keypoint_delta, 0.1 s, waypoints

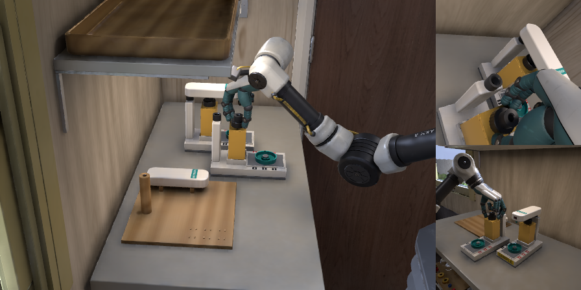R 61 567 1220, 0 100 0, -59 0 80, 39, tips 15 19 124, 24 74 125, 6 74 125, -10 40 63, -22 39 57. Base. Camera 715, 1 47 88, 100 -2 0

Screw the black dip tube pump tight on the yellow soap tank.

R500501500496500507506500493t500501500i500493500m500493500r500500502l500499502 B500500500
